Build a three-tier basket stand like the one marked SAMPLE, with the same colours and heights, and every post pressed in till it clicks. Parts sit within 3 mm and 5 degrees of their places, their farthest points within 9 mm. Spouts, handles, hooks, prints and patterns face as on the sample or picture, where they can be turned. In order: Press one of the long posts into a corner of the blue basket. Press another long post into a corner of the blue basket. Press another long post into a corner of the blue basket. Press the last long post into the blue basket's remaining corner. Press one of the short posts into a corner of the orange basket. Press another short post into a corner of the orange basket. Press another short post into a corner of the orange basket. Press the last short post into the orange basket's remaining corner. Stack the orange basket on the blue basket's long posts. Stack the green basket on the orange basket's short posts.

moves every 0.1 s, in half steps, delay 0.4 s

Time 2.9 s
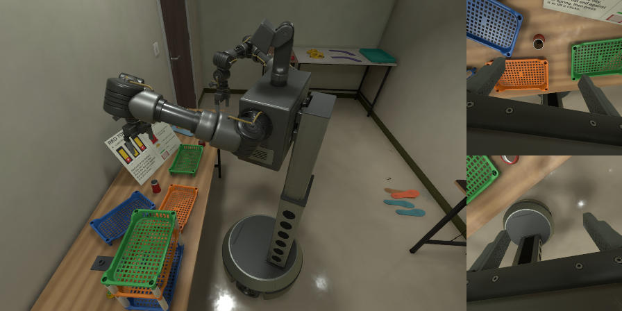C540 R486672554500600500543500590110e527592597 L397664455500600500543500590110e422577401

hold
B501500497
B504500491
B507500481
B511500472
R501502504 L500500506 B515500463
B518499455
B520499447
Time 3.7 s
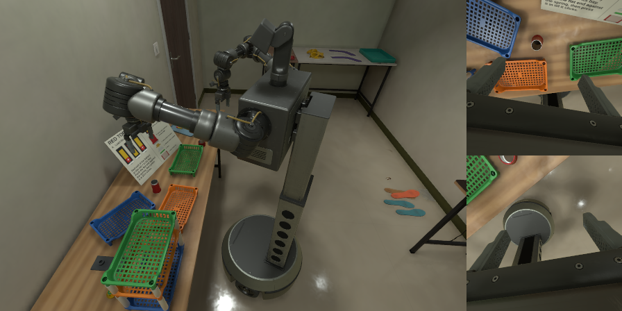C540 R488672556500600500544500590110e528592598 L397663458500600500544500590110e421577403

R501500503 L501500503 B523499441
B526498436
B528498430
R501502503 B530498426
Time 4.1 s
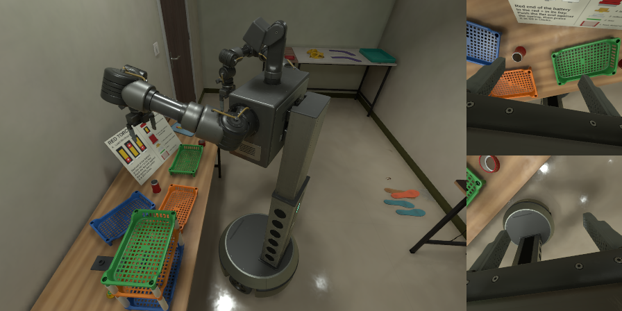C540 R495672567500600500555500583110e539592603 L393664481500600500555500583110e411577421

L501500504 B530498425
B531498421
B532497420
B532497420
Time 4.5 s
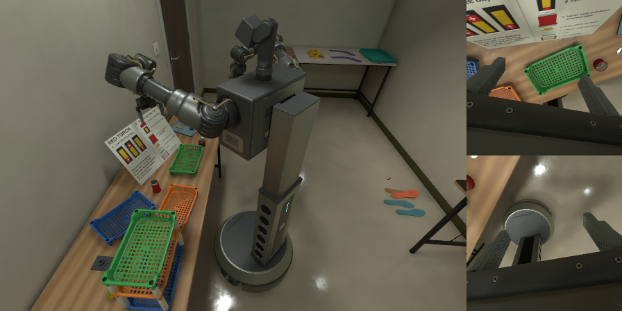C540 R511672582500600500571500571110e561592609 L394664520500600500571500570110e400577456

B531497422
B530498426
B529498430
B527498432
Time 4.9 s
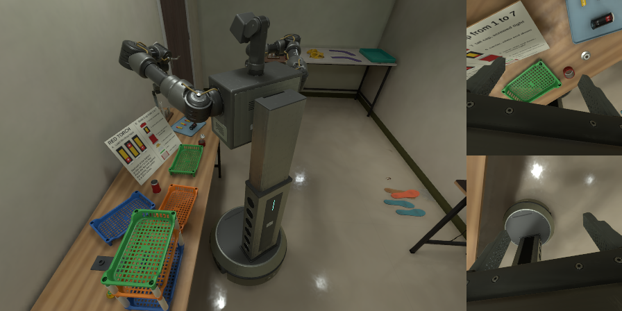C540 R534672597500600500586500551110e588592610 L405664564500600500586500551110e395577500

B525498435
B523498444
B520499451
R499498497 L497500497 B517499459
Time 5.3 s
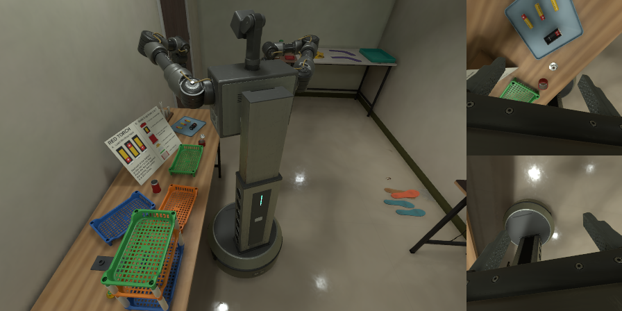C540 R558672605500600500595500530110e614592605 L425664603500600500595500530110e401577543

B513499466
B510499473
R499498497 L499498496 B507499482
R498498499 L497498495 B503499492
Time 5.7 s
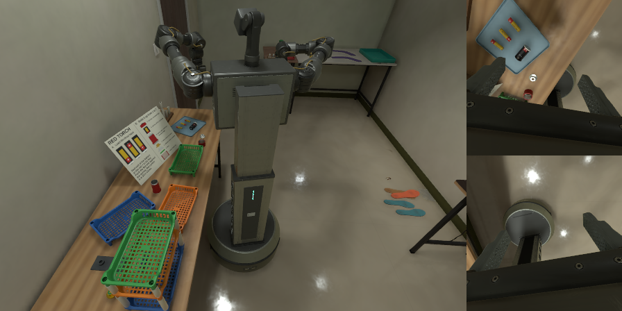C540 R576672607500600500599500514110e632592597 L445664628500600500599500514110e412577575

hold
hold
hold
L502500501
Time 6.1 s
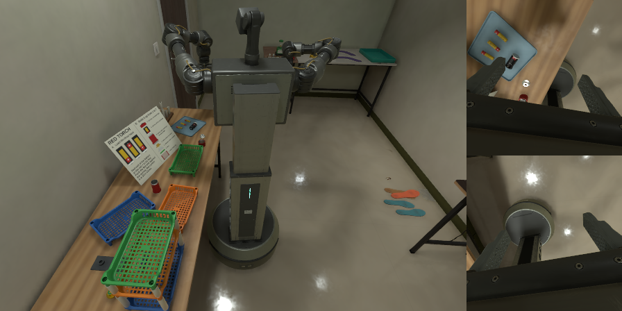C540 R584672607500600500600500507110e640592593 L454664637500600500600500507110e418577589

R502502501
hold
hold
hold
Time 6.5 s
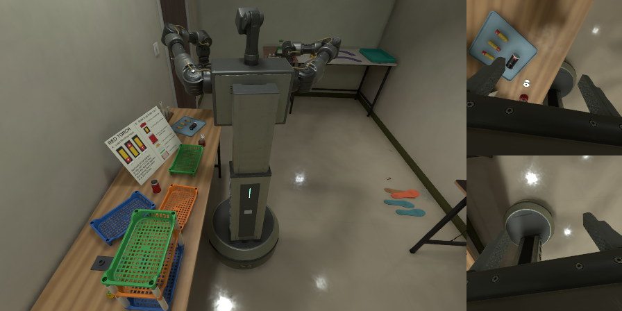C540 R583672607500600500600500507110e640592593 L453664636500600500600500507110e418577589

L487506496500500500460 B500500500
L471514491500500500460
L449526484500500500460
L426536476500500500460
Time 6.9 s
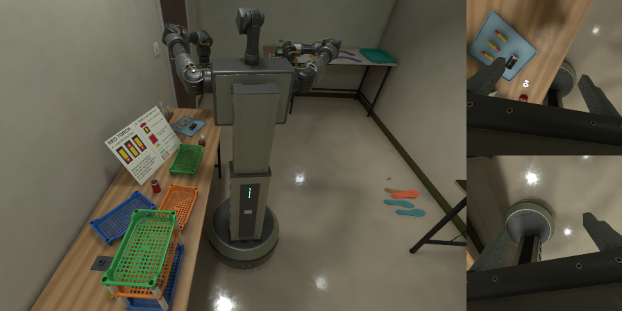C540 R583672607500600500600500507110e640592593 L454664636500600500600500507110e418577589

L411544470500500500460
L403546467e431524461
L403546467e436522459
L405546470500498500500e438524457
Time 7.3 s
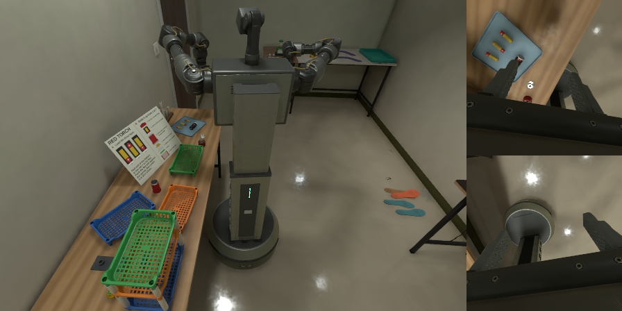C540 R584672607500600500600500507110e640592593 L446667634500600500600500507069e414579587

L405546468
L405546470
L405546470
L405546468e451542455
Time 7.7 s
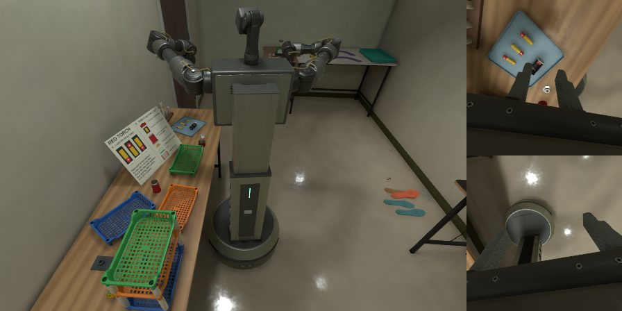C540 R583672607500600500600500507110e640592593 L426677628500600500600500507036e400584580

L405546468
L405546468
L405546470e463538457
L405546470
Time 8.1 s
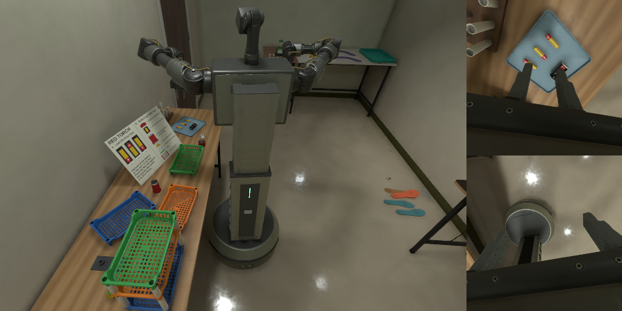C540 R583672607500600500600500507110e640592593 L406687621500600500600500507036e388590571

L409544471
L418540474
L437530480e485530481
L460520487
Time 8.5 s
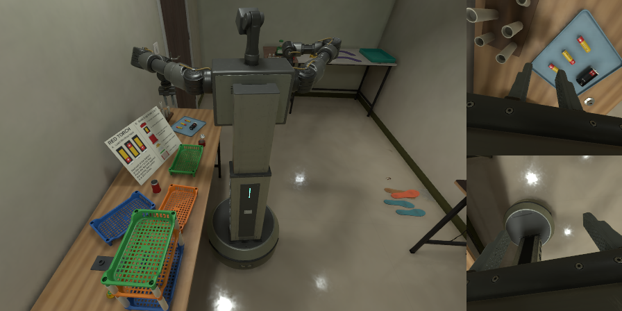C540 R583672607500600500600500507110e640592593 L387697615500600500600500507036e379599562

L482510492502498501500
hold
L502498501
hold
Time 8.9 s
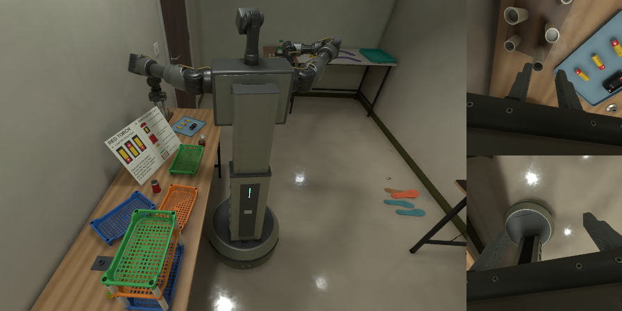C540 R583672607500600500600500507110e640592593 L371704610500600500600500507036e376605557

hold
hold
L500512500
L500528500
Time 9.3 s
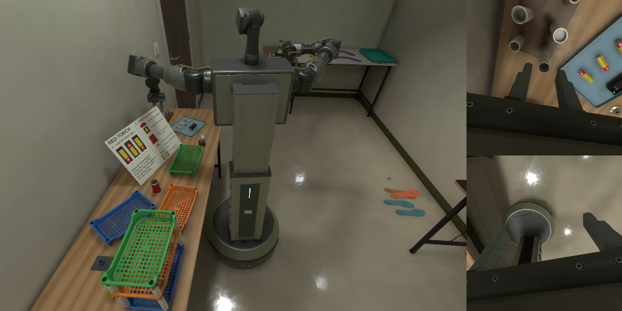C540 R583672607500600500600500507110e640592593 L370705610500600500600500508036e375607555

L499550502
L499562502497500501500
L497556501
L499540502
L500520500
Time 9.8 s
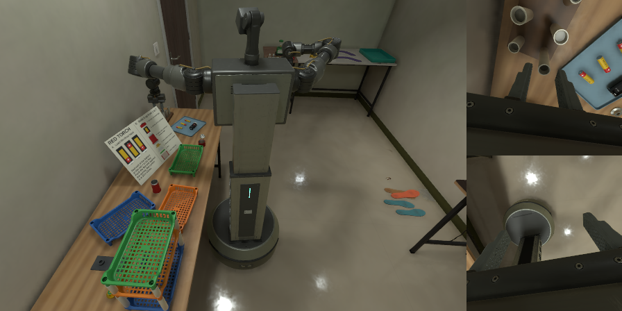C540 R583672607500600500600500507110e640592593 L370707610500600501600500508036e375608556

hold
hold
L500498500500500500464
L500500500
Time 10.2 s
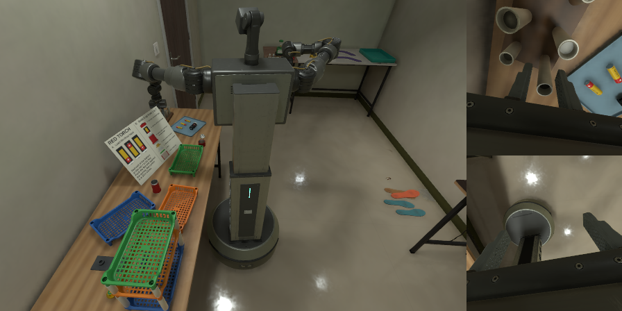C540 R583672607500600500600500507110e640592593 L369719610500600499600500508036e378615560

hold
hold
L501498498
L500484500
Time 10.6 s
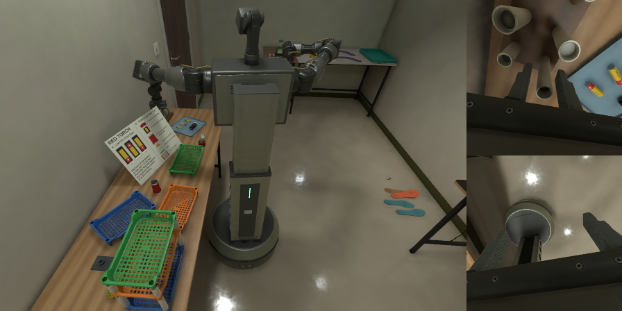C540 R583672607500600500600500507110e640592593 L369719610500600499600500508035e378615560

L502468501
L513448500
L528434496e489458482
L556430495e490456484
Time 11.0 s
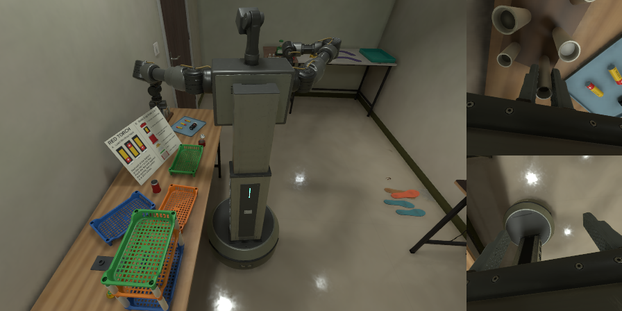C540 R583672607500600500600500507110e640592593 L370719610500600499600500508018e378615560

L580432492e492462487
L594436494e497468495
L599442494e505470506
L600444494e507470511
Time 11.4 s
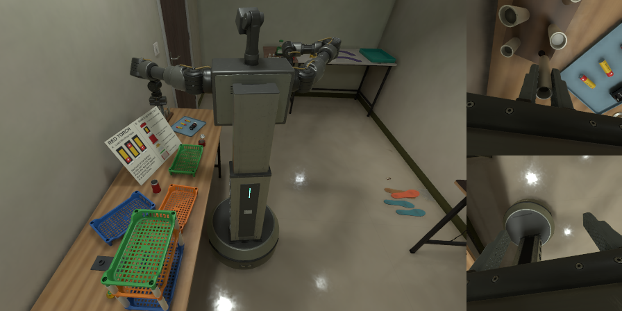C540 R583672607500600500600500507110e640592593 L372710610500600500600500508018e376609557

L599444494e513474519
L602442495e521462528
L600444494e529452534
L602444495e534450538
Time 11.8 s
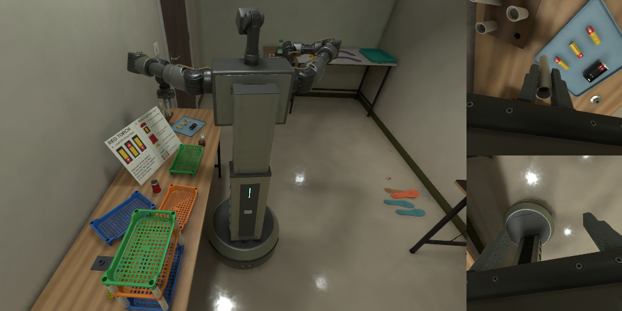C540 R583672607500600500600500507110e640592593 L390696609499600500600501508018e375602556

L601444492e538444537
L601444492e544442539
L600444494e548450540
L596446495e551446537
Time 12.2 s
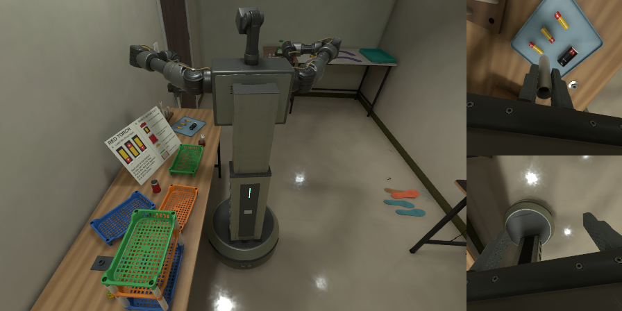C540 R583672607500600500600500507110e640592593 L411684607499600500600501508018e379594561

L588450494e555440532
L566462496e545458525
L543476497e527476515
L521490498
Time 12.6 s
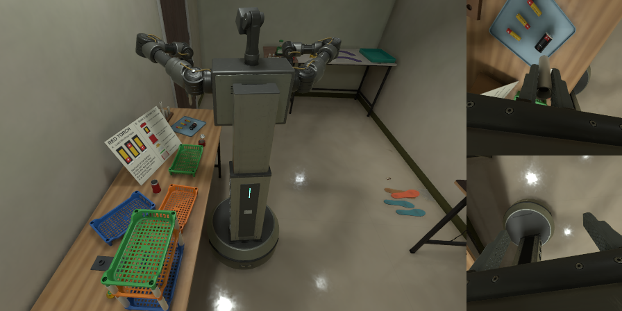C540 R583672607500600500600500507110e640592593 L431673606499600500600501508018e388583569

hold
hold
hold
hold
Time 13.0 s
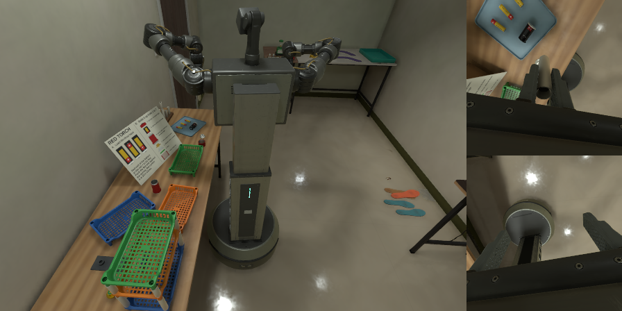C540 R584672607500600500600500507110e640592593 L446665605499600499600501508018e398574574

B500500502
B500500506
B501500513
B501500520
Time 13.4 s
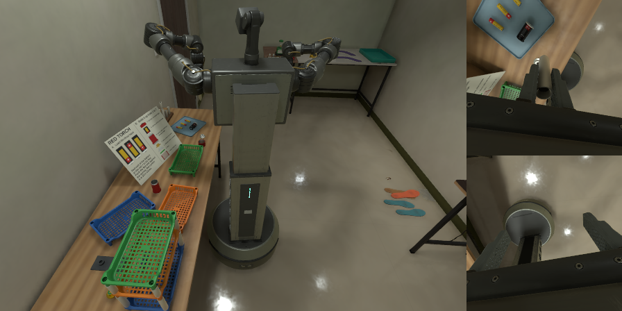C540 R583672607500600500600500507110e640592593 L446664605500600499600500508018e398574575

L496500499 B501500527
B501500533
R498500499 B502500539
B502500545
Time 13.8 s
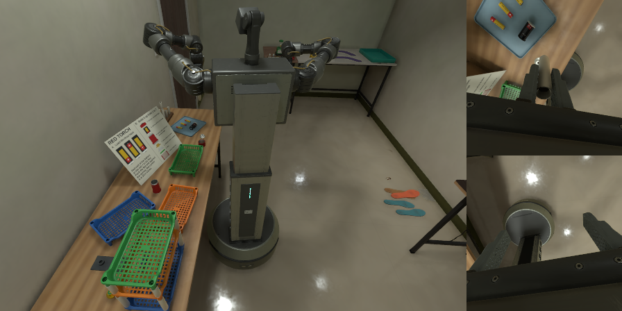C540 R582672608500600500600500509110e639592595 L445664603500600499600501510018e397574572

R497500501 B502500550
L498500499 B503500555
B503500561
B503500566
